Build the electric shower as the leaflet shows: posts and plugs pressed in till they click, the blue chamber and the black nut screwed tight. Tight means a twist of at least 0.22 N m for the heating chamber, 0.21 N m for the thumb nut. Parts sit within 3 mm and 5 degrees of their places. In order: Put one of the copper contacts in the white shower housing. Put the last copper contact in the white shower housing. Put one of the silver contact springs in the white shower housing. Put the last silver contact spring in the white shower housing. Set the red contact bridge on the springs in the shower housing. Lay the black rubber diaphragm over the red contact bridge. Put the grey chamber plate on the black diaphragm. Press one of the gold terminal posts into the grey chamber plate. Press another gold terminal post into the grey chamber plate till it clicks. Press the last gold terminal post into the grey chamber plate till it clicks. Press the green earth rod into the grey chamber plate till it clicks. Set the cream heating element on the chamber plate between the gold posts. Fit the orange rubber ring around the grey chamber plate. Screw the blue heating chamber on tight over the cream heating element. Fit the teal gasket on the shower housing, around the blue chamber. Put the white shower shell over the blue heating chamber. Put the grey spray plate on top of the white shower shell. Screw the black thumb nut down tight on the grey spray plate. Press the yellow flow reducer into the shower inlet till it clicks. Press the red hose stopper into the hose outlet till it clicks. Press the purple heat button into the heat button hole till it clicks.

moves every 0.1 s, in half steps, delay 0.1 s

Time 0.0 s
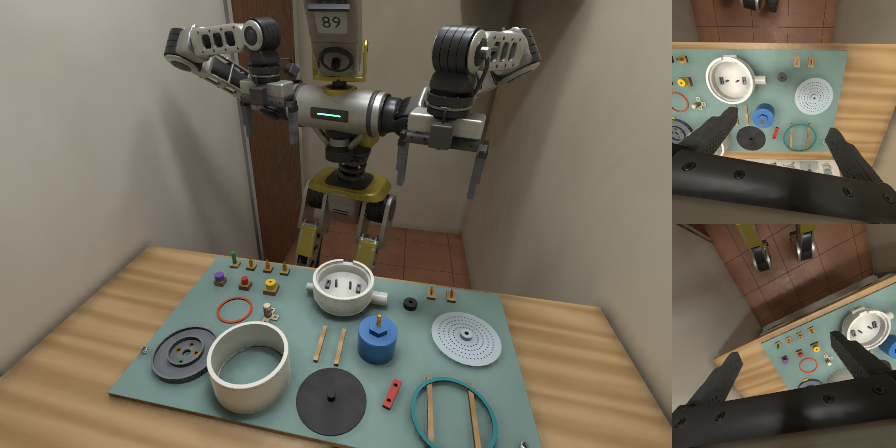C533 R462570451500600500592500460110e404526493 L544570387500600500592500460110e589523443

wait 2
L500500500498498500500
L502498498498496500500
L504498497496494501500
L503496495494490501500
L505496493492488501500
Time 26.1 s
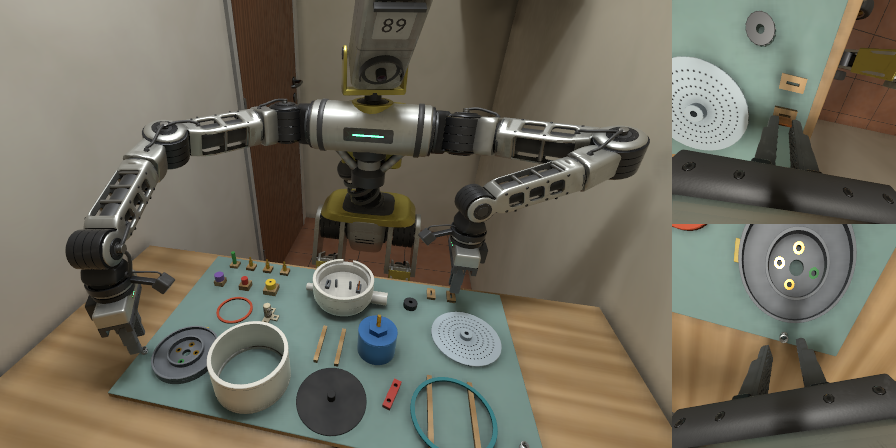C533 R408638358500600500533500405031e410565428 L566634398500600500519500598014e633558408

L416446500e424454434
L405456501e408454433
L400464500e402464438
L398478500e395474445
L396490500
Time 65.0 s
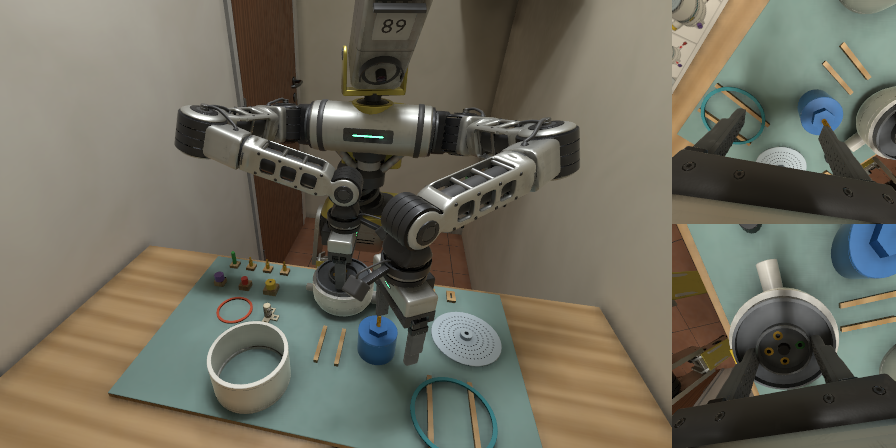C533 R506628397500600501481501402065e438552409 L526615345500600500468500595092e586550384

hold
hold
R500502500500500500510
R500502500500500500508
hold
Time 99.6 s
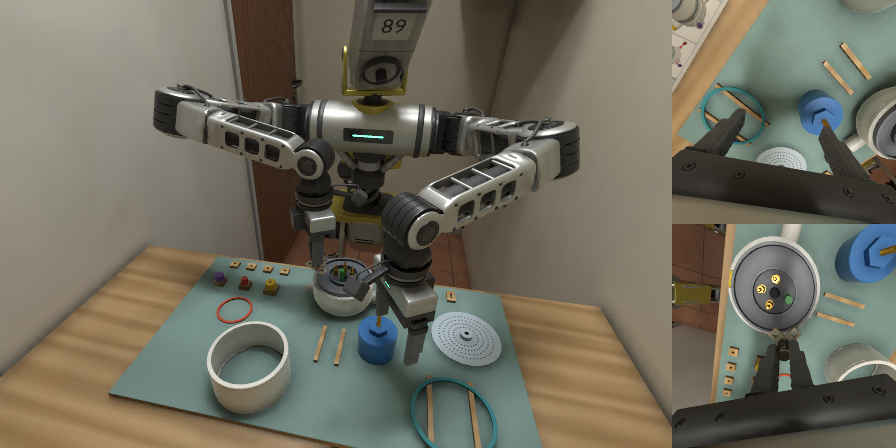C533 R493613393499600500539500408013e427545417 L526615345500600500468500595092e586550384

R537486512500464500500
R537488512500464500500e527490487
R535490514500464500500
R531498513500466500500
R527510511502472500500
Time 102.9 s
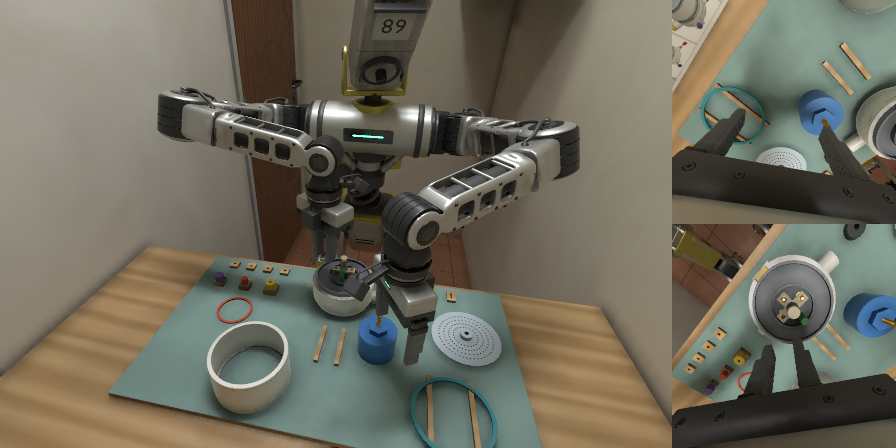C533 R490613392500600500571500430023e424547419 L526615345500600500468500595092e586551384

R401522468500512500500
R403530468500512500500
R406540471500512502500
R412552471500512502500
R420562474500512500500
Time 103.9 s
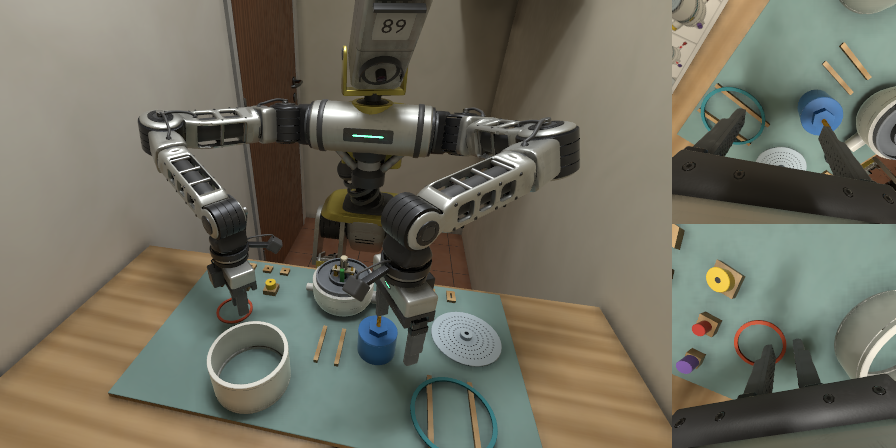C533 R451637379500600500557501418023e407561432 L526615345500600500468500595092e586551384

hold
hold
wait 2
R502512500500500500497
R504526500498500500496
R504532500
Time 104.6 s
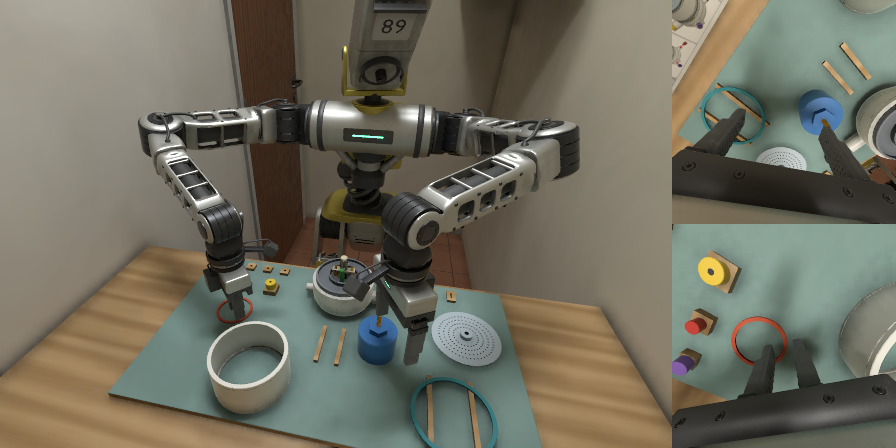C533 R450639379500600500556500417023e407562432 L526615345500600500468500595092e586551384

R502528500
R502518500
R500506500
hold
R500500500500500500497
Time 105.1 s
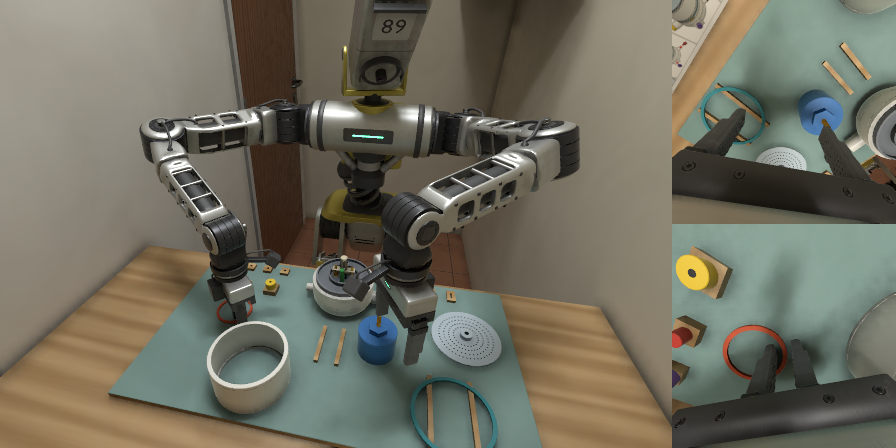C533 R451645379500600500556500417019e408565432 L526615345500600500468500595092e586551384

hold
R500500500500500500497
hold
R500500500500500500497
hold
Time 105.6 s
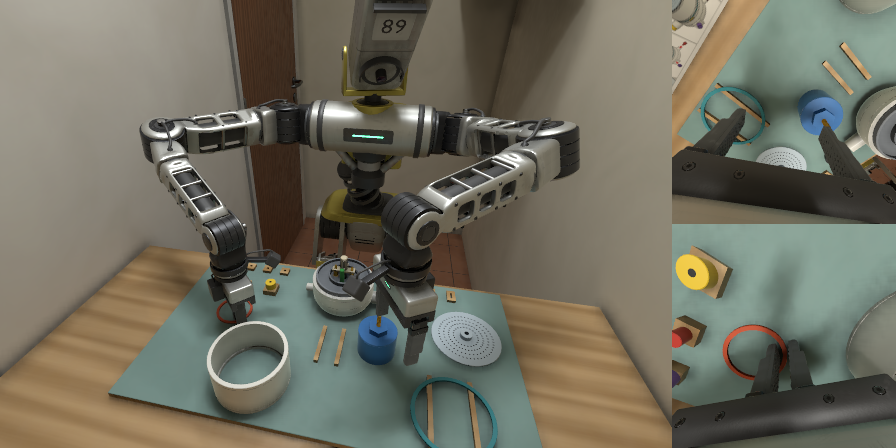C533 R451645379500600500556500417010e408565432 L526615345500600500468500595092e586551384

R500500500500500500497
hold
hold
hold
R502482500
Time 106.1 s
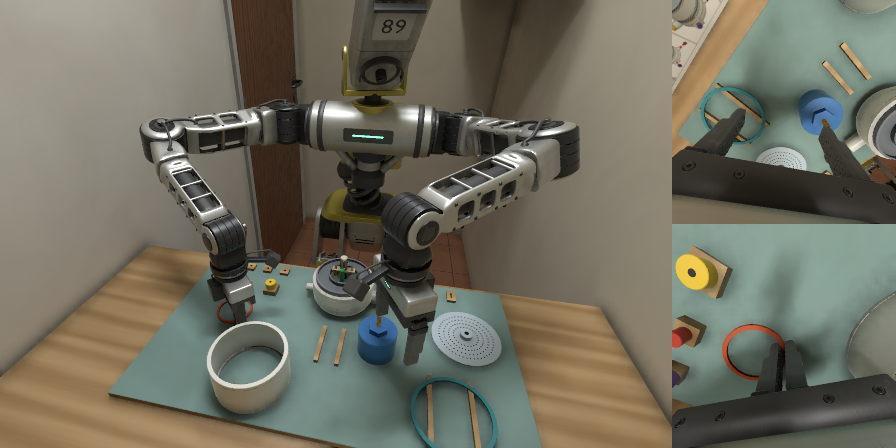C533 R451645379500600500556500417006e408565432 L526615345500600500468500595092e586551384

R504462500
R512442501
R524428504
R540416506
R554412507e518456486
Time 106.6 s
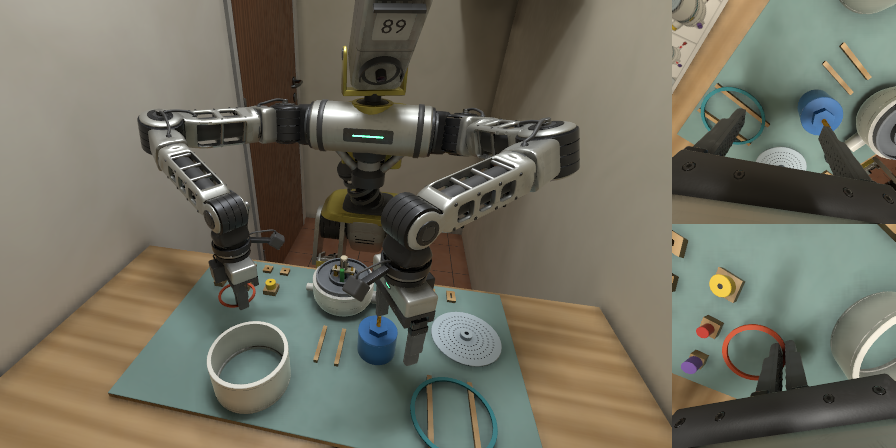C533 R454631380500600499556499417006e407560432 L526615345500600500468500595092e586551384

R561416510e524454480
R569422511
R579436512
R591450515
R599468516500498500500
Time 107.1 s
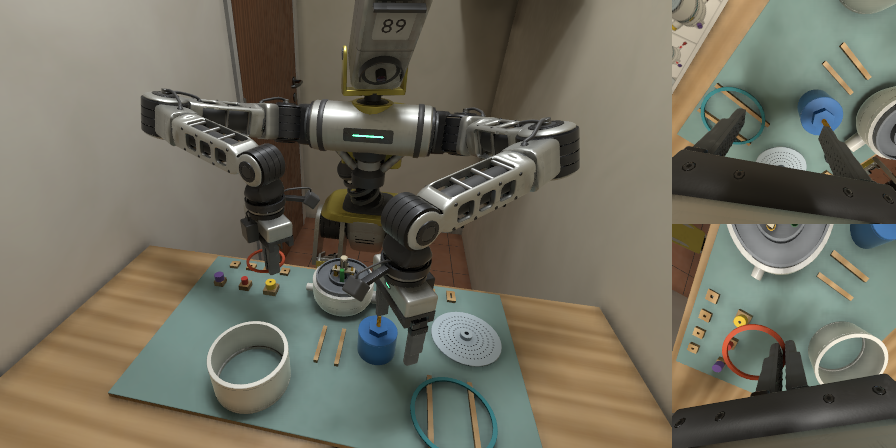C533 R475610383500600499556500417006e417548425 L526615345500600500468500595092e586550384

R603484516e565478452
R605494517e571480453
R605498517e577484455
R603502516
R593510513
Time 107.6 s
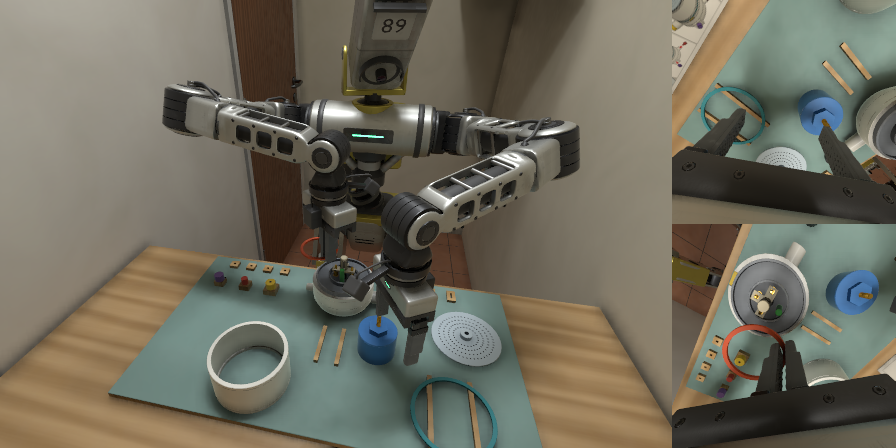C533 R500608387499600499556500417006e432544415 L526615345500600500468500595092e586550384

R559528510
R522544504
R500546500
R498538500
R500520500
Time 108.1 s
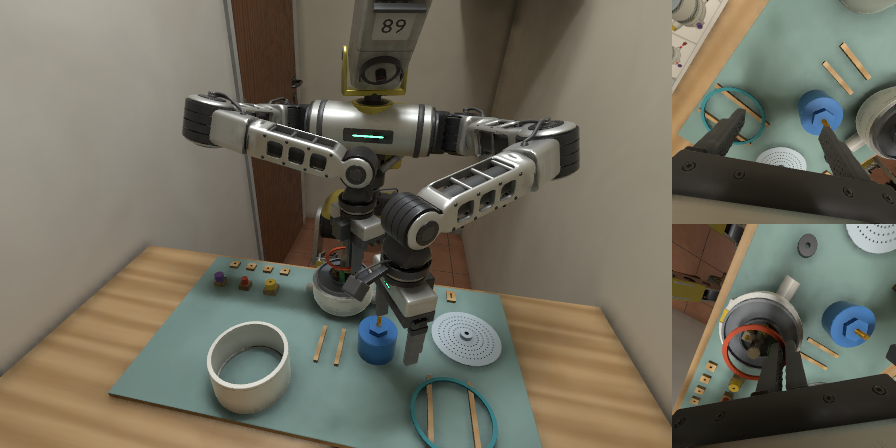C533 R511617389500600499556500417006e443548408 L526615345500600500468500595092e586550384

hold
hold
R498510500
R498520500498500500500
R500526500496500498500
R500522500496500496500
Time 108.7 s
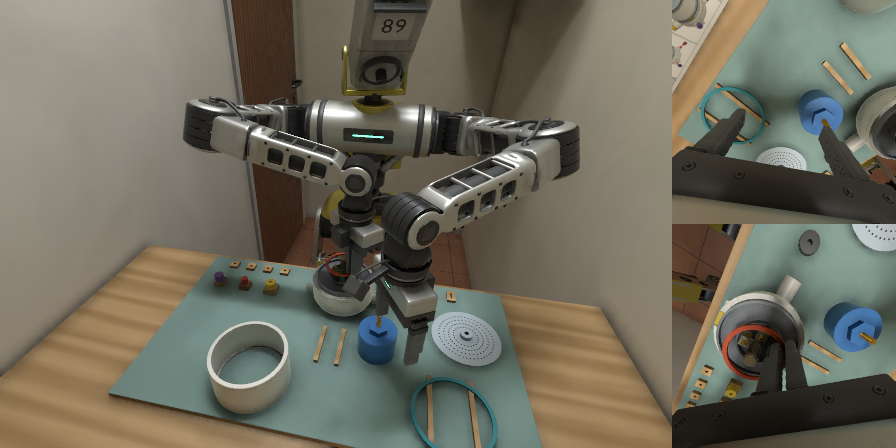C533 R510621389500600498556499417006e442550408 L526615345500600500468500595092e586550384

R500516500496500498500
R500512500494500497500
R500508500494500495500
R498506500494500495500
R500504500496500498500
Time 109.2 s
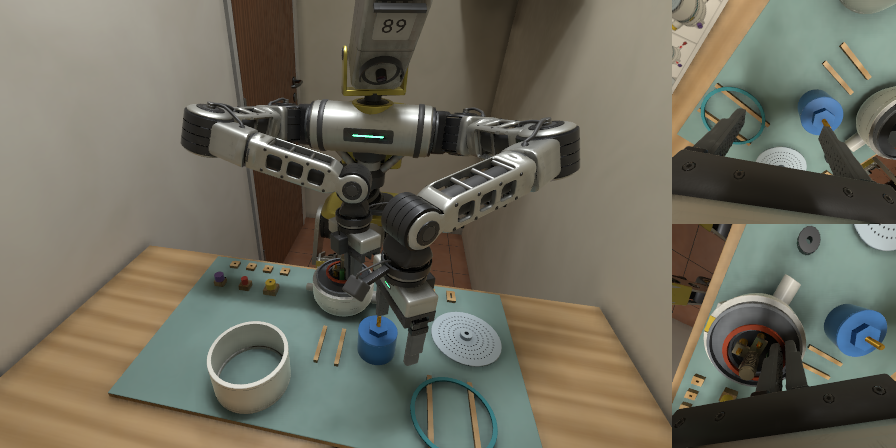C533 R510625389503600494556494417006e441551408 L526615345500600500468500595092e586550384

R500504500496500498500
hold
hold
hold
R502500500500500500507
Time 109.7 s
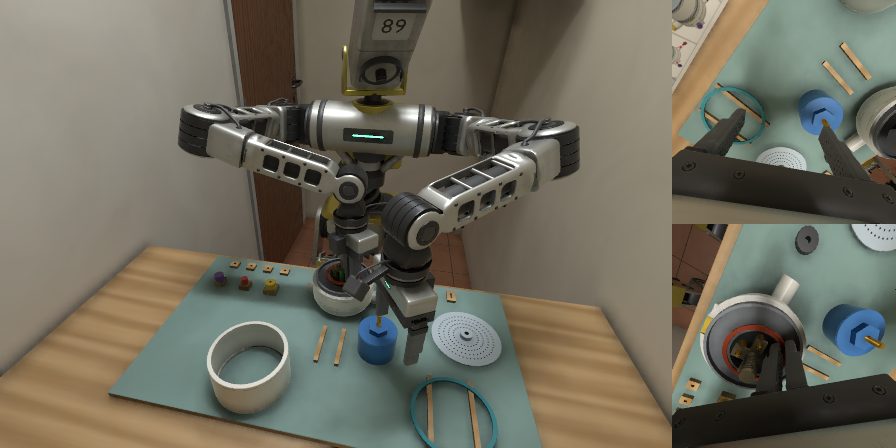C533 R510625389505600492556490418006e440552408 L526615345500600500468500595092e586550384

hold
hold
hold
R500498500
R500484500
R500464500
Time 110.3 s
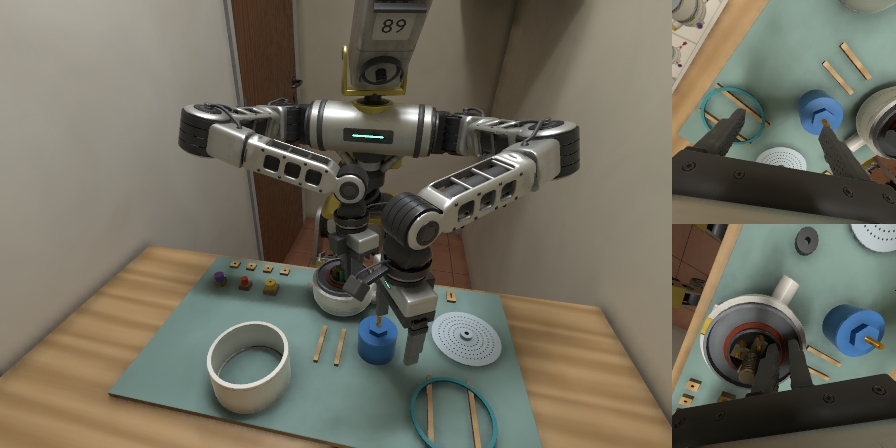C533 R511625389505600492556490418013e440552408 L526615345500600500468500595092e586550384

R500440500
R498424500e499456514
R500408500
R500398500
R498394502500502498500
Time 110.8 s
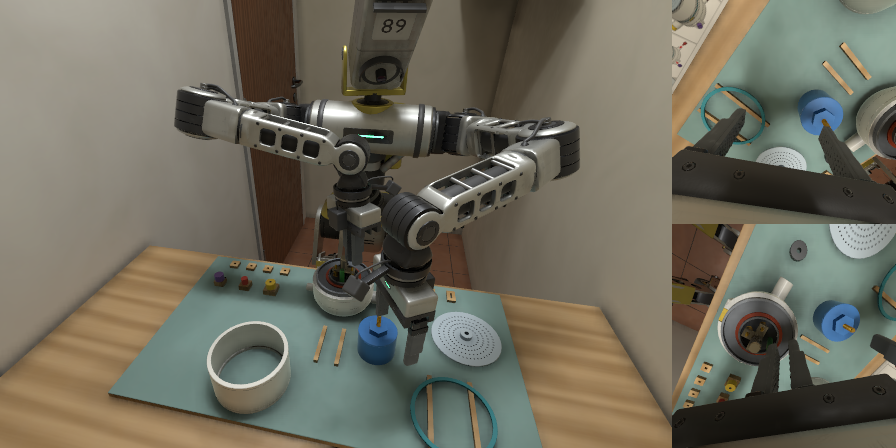C533 R511609389505600492556490418013e439543411 L526615345500600500468500595092e586550384

R496398504502506496500 L500500502
R487414507509514491500 L494504516
R479434512514520483500 L491510533
R473456513516524480500 L484518555e508492503
R472472515516526478500 L481520566e508492503
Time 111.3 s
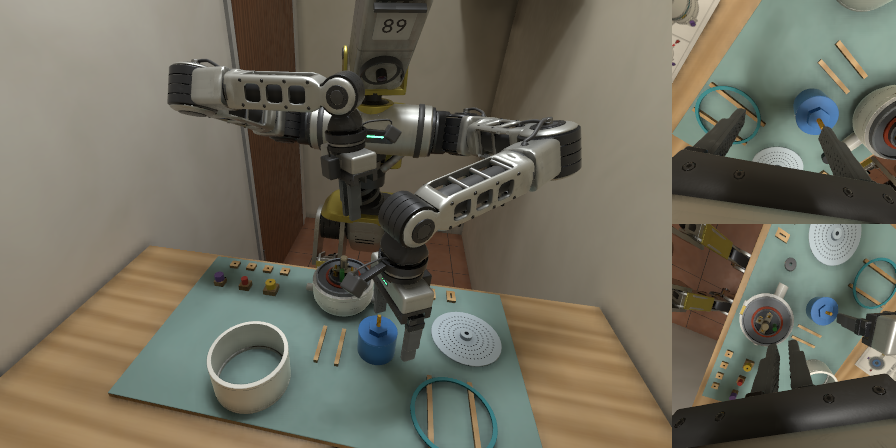C533 R508584390512599496548491412013e434535417 L525616349500600500468500595092e586550384

R474484516516526480500 L484518559e504494502
R475490514516524480500 L490514541
R475494512516524480500e453518529 L494506521
R475494514516526478523 L497502508
R475496514516526478500
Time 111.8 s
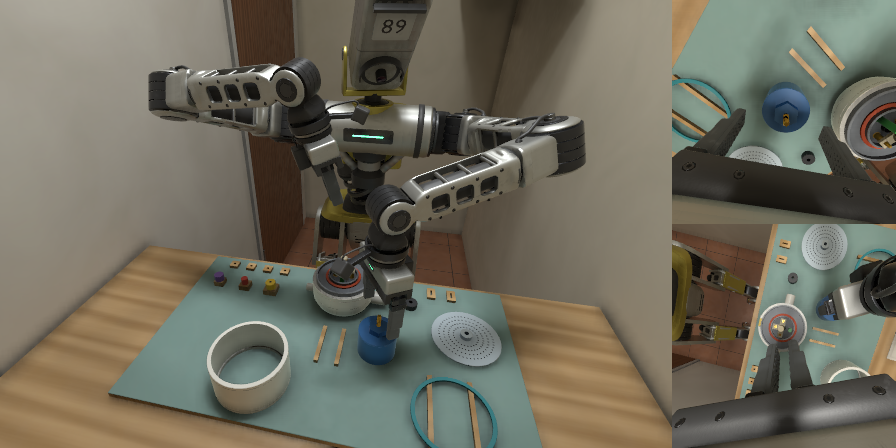C533 R501579394531595505525497403013e421540424 L521620361500600500468500595092e587549385

R475500512516524480500
R475502512516524480500
R475504512516526480500
R473510511516526480500
R475514512516524478500
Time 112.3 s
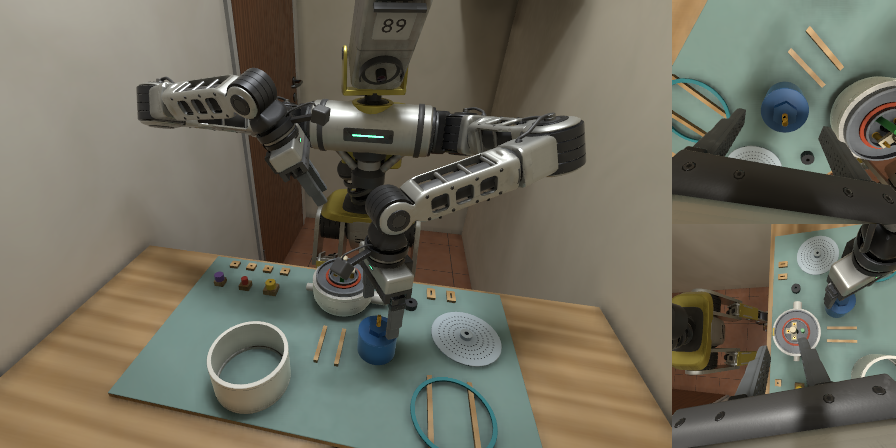C533 R494579397551586509502510400036e409547434 L521621361500600500468500595092e587549385

R475524512516524478500
R475540510514524479500
R479568508512518485500
R487590505507512491500e483540528
R494604501e490534515
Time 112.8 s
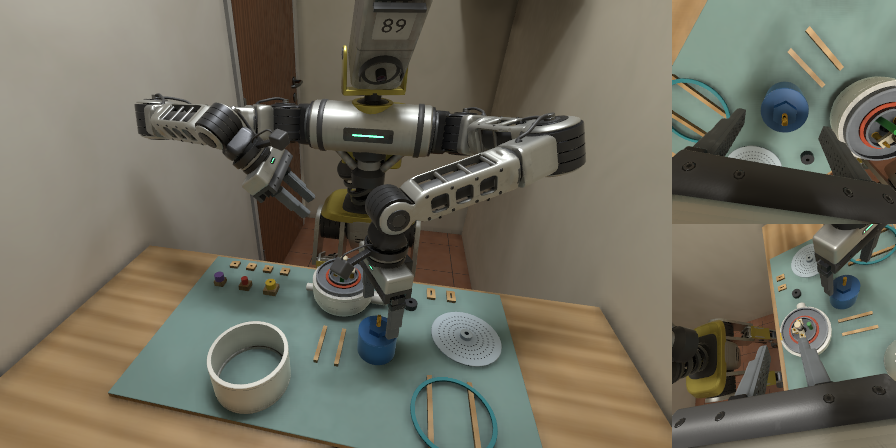C533 R488589400568573507484524404036e399558447 L521620361500600500468500595092e587549385

R498606500e498532502
R500606500500500500500
R500604500
R498600500
R498592500
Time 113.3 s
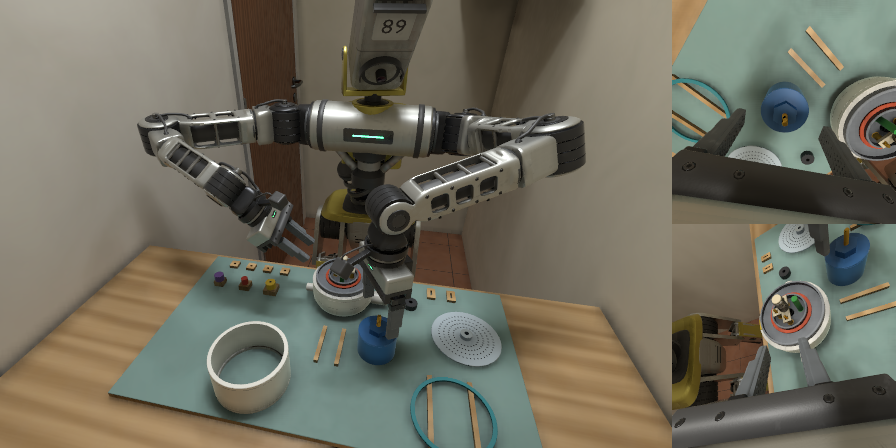C533 R487617400569572507482526405036e398568448 L521620361500600500468500595092e587549385

R500570500
R500546500
R500522500
R500508500
hold
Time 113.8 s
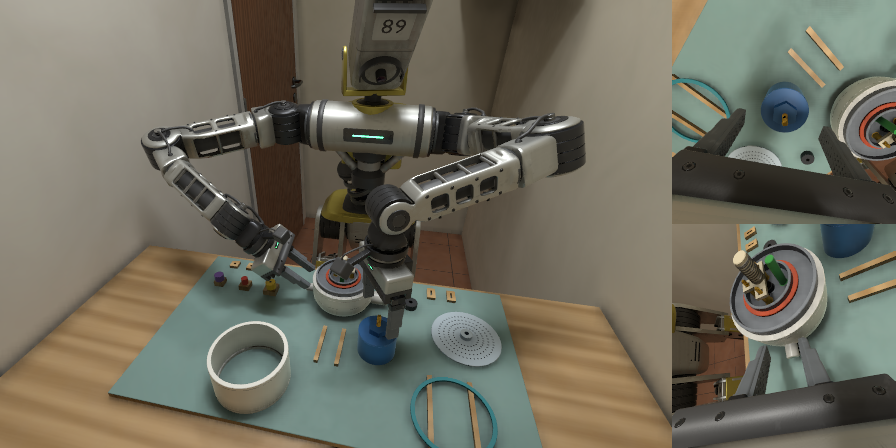C533 R487633400569572506482526405036e399574446 L521620361500600500468500595092e587549385

hold
L500514500500500500494
L500530502
L502544502
L502548502
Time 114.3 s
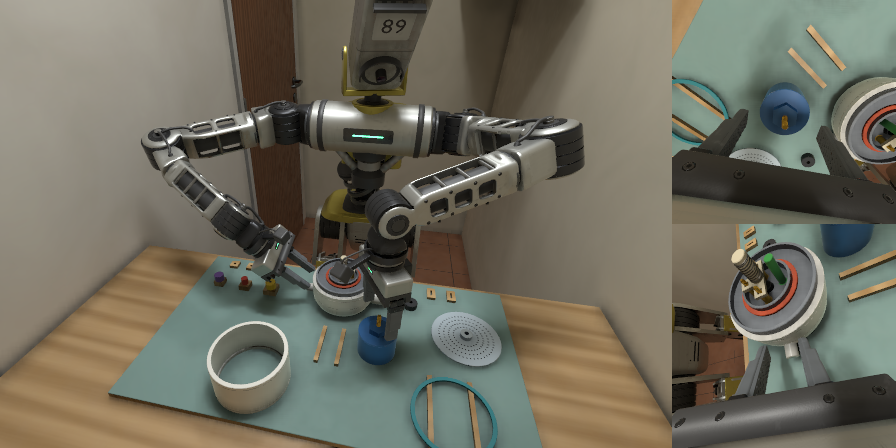C533 R487633400569572506482526405036e400574446 L521623362500600500468500595086e587550384

L502546502
L500542500
L500536500
L500528500
L500516500
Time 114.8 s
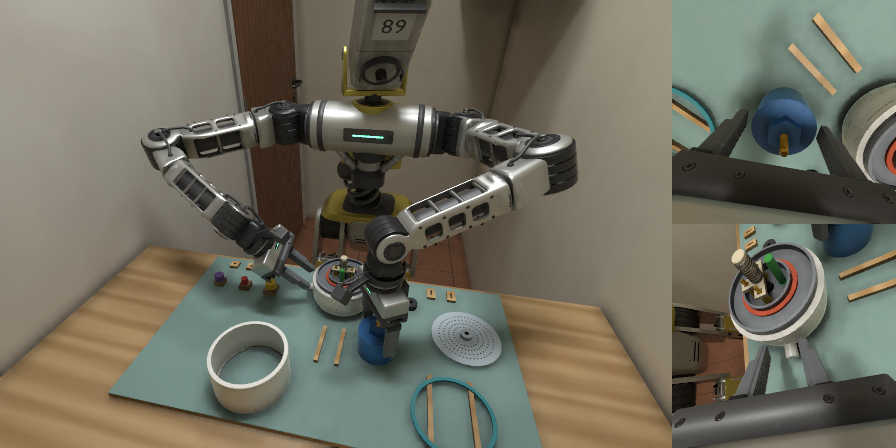C533 R487633400569572506482526405036e400574446 L521636362500600500468500595086e586557383

hold
hold
L500498500500500500460
L500498500500500500460
L500500500500500500460
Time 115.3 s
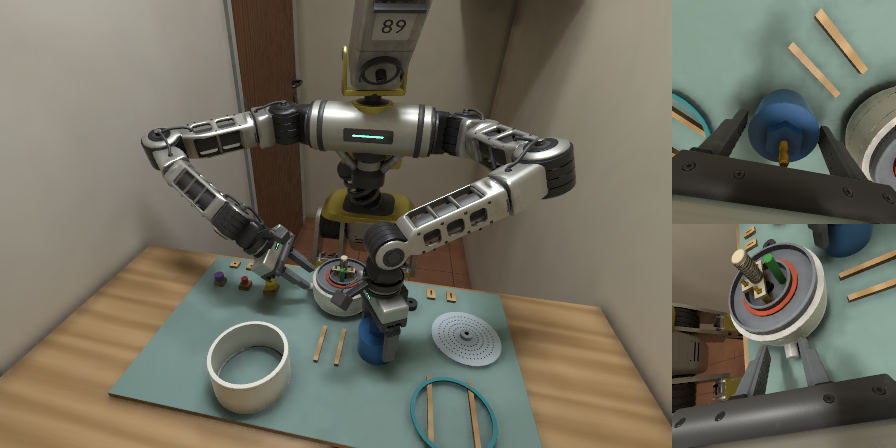C533 R487633400569572506482526405036e400574446 L522637362500600500468500595072e586557383

L500500500500500500490
L500500500500500500490
L500500500500500500490
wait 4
R500516500 L500482500
R500532502e505506492 L500462502500498500500
R500538502 L497438510500492500500
R500532500500500500464 L492422517500486500500
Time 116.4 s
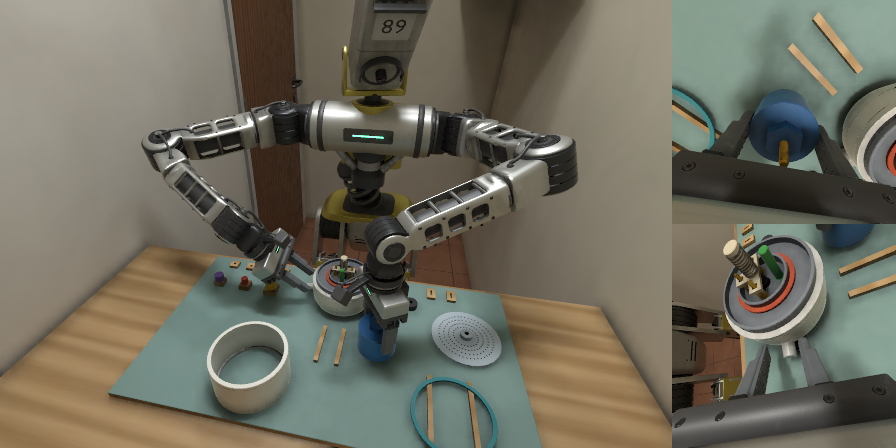C533 R487637401569572506482526405036e400575445 L521633362500600500467500594072e586555383

R500520500 L487410527500480500500e501446512
L482406538500476500500e495444514
L475412552500472500500e488446515
L470426563502468498500e482448516
L462450579502468498500
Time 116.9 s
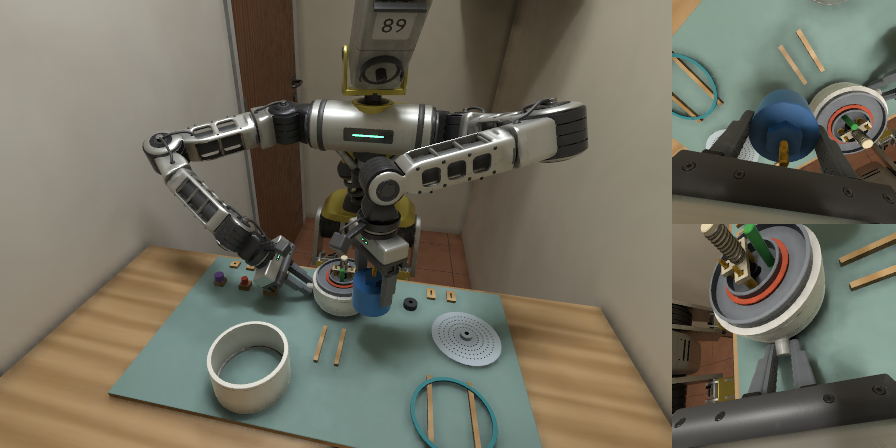C533 R487640400569572506482526405017e400576445 L517609372500600500447500585072e585539387

L457472588500470500500
L455488592500472500500
L459502586502474500500
L474524556502480500500
L490542521500488500500
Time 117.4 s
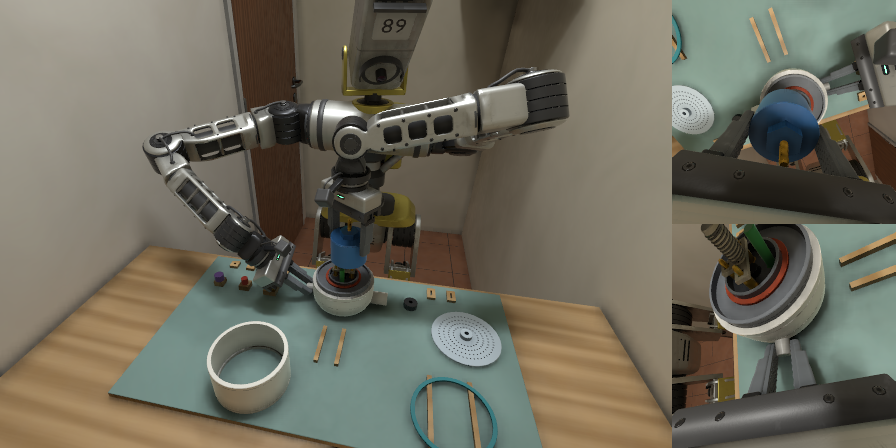C533 R487640400569572506482526405017e400576445 L507604393501600500428501570072e577533390

L498546502
L500536500
L500520500
hold
hold
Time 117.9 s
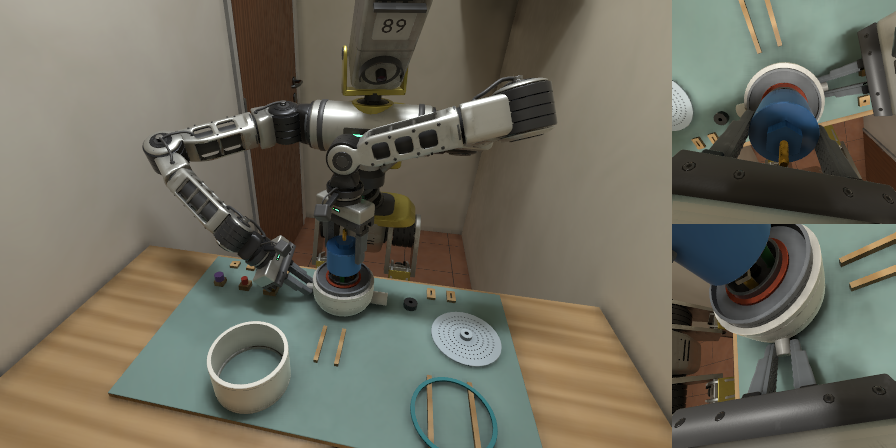C533 R487640400569572506482526405017e400576445 L505613396501600500425501566072e573536388

hold
L500510498
L500520498
L500522498
L500518500
L500516500
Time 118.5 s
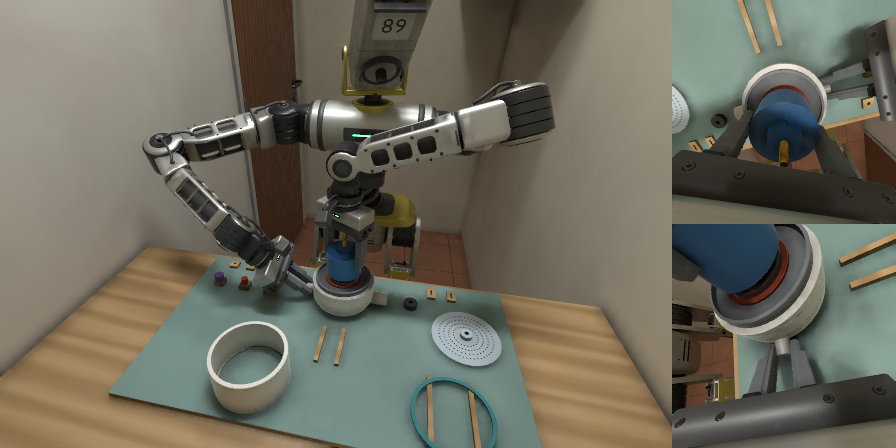C533 R487640400569572506482526405017e400576445 L506616396501600500425501566072e573538388

L500514500
hold
L500504498500498500500
hold
L500504500500500500500
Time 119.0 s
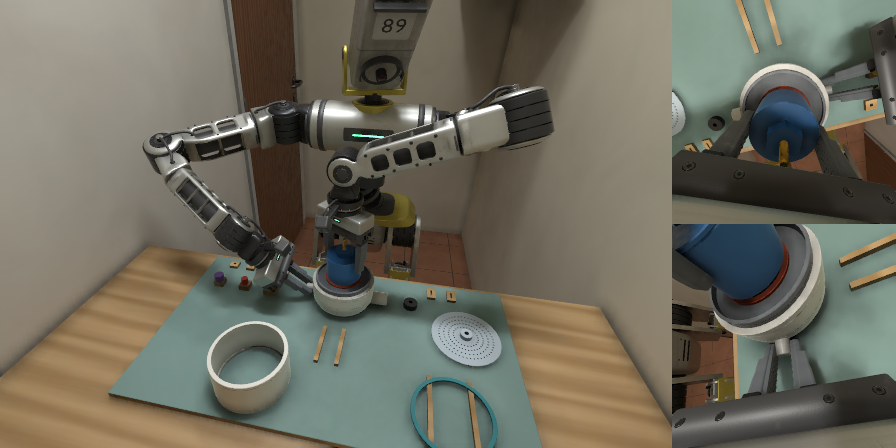C533 R487640400569572506482526405017e400576445 L506618396500600500424500566072e573539387

L500504500500508500500
L500504498500544500500e500506498
L500506498502586500500
L500506500502606500500
L500506500502612500500
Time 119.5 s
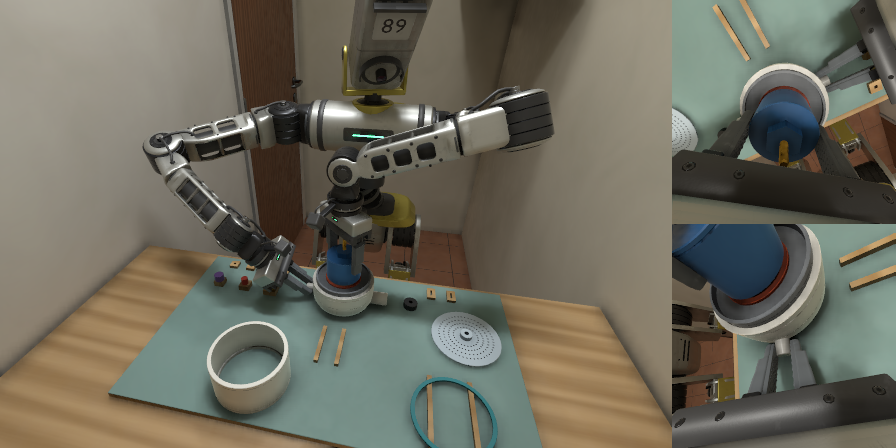C533 R487640400569572506482526405017e400576445 L506618396500600500457500590072e573541386

L500506500502612500500e505520492
L500506500502612500500
L500506500502612500500
L500506500502612500500
L500506500502610500500
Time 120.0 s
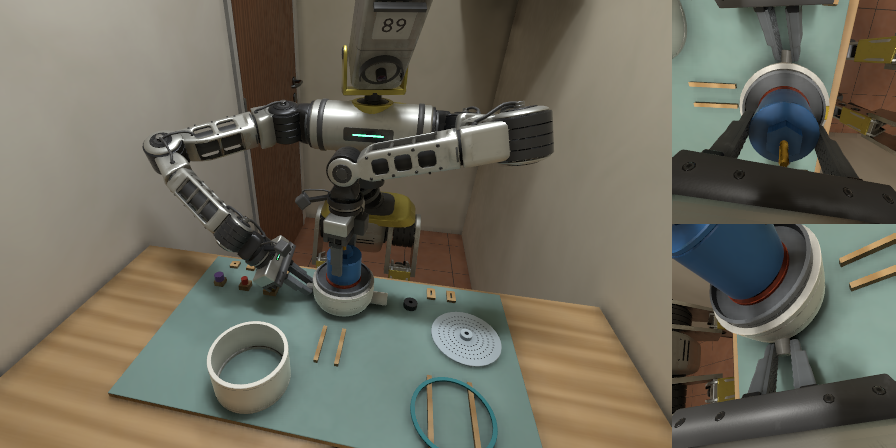C533 R487640400569572506482526405017e400576445 L506618396500600500545500589072e574545385

L500506500502610498500e500516496
L500506498502612498500
L500506498502612498500
L500506500502612498500
L500506500502612498500
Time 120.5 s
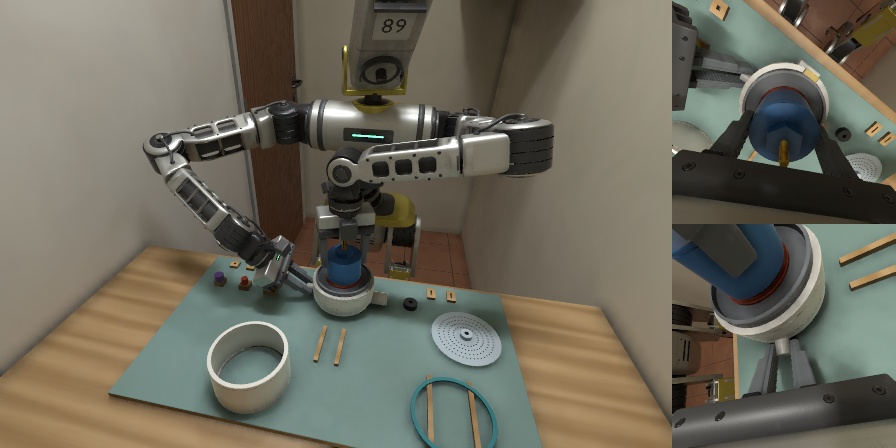C533 R487640400570572506482526405017e400576445 L506618396500600500600500499072e575551383

L500506500502612498500e498512498
L500506500502612498500
L500506498502612498500
L500506498502612498500
L500506500500610500500
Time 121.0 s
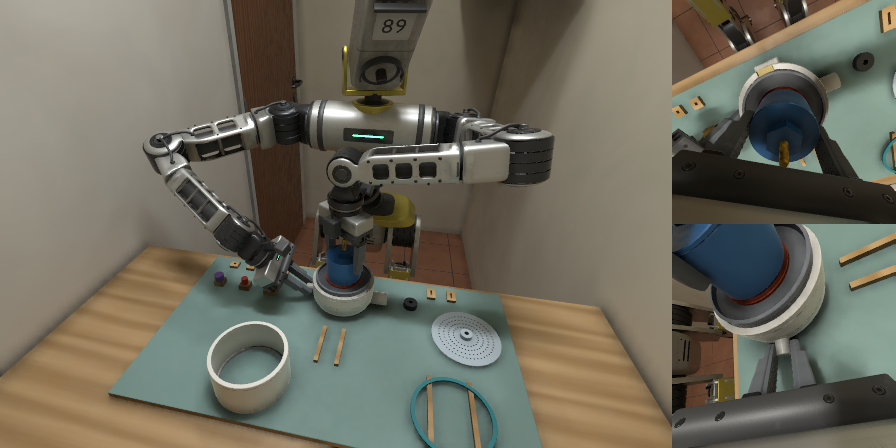C533 R487640400569572506482526405017e400576445 L506618396500600500552500414072e576554383

L500506500500604500500e502508498
L500504498500566500500
L500504500500526500500
hold
hold
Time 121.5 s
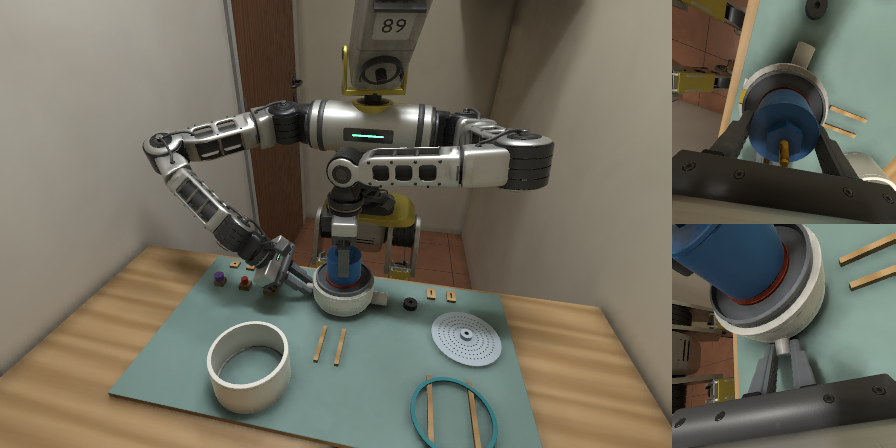C533 R487640400569572506482526405017e400576445 L506618396500600500495500400072e576555383

L500502500
L500502500500500500511
L500500500
hold
hold
L500500498500494500500
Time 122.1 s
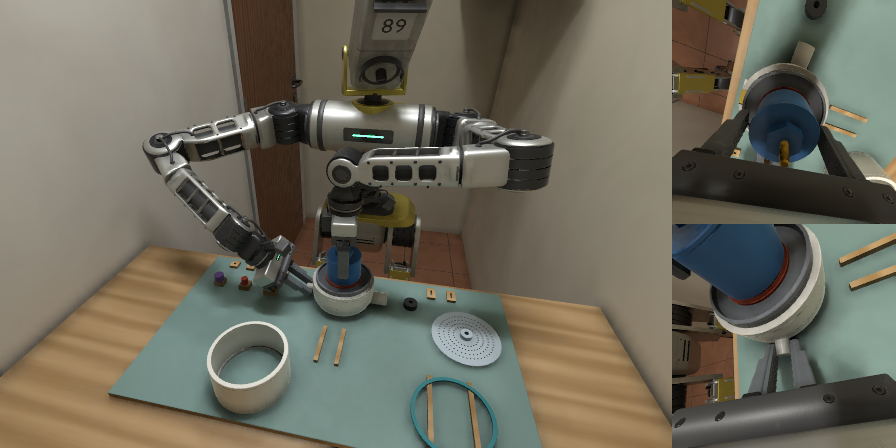C533 R487640400569572506482526405017e400576445 L506619396500600500495500400083e576555383

L500500498500458500500
L500500498500416498500
L500500500500396498500
L500502500500394500500e496484504
L500502500500394500500
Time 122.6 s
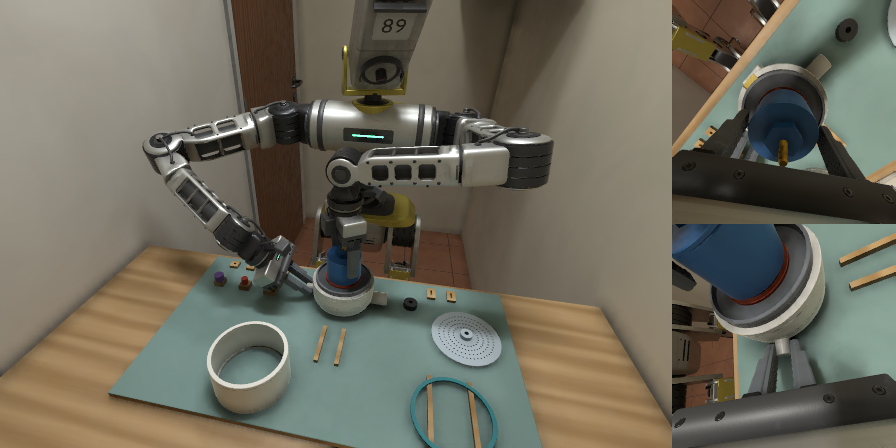C533 R487640400569572506482526405017e400576445 L506618396501600500552500415083e575553383

L498500500500394500500
L498500500498394500500
L500500500498394500500
L500500500500394500500
L500500500500392500500e500482504
